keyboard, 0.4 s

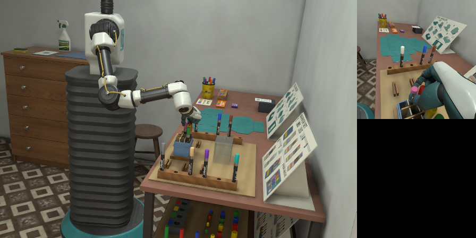R 76 567 1607, -20 87 45, 76 -15 64, 4, tips 15 34 124, 16 61 125, 6 45 63, -10 43 56, -22 42 51. Base. Camera 731, 2 32 95, 100 -7 0

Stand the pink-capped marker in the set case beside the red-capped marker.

> r1 x4 thumb -3 -13 4 index -2 11 4
